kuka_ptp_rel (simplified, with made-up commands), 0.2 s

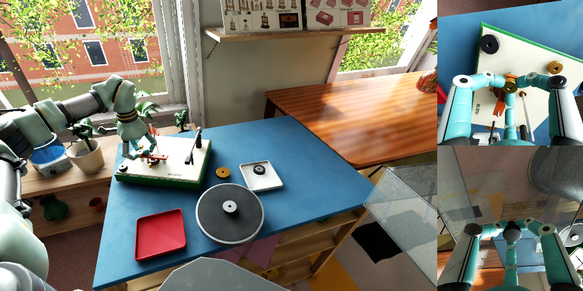R joints 126 60 -94 107 -119 142 87, 398 -332 302, 0 0 -100, 0 100 0, 15, tips 0 -13 144, 14 10 144, -13 10 145. L joints 88 70 -87 85 -127 111 43, 473 510 78, 1 0 -100, 43 90 0, 20, tips 0 18 132, 16 -9 132, -15 -9 132. Torso joints 252. Base. Head 24 38. Camera 104 35 535, 72 32 -62, 41 -91 0

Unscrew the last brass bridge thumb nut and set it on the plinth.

R: GRIP(41.7)
L: PTP_REL {A1 -0.06, A2 -0.02, A3 0.10, A4 -0.05, A5 -0.04, A6 0.08, A7 -0.02}
L: GRIP(17.7)
L: SET_thumb({thumb_x 0.0, thumb_y 11.0, thumb_z 7.6})
L: SET_index({index_x 16.7, index_y -9.2, index_z 12.6})
L: SET_middle({middle_x -16.7, middle_y -10.5, middle_z 13.1})
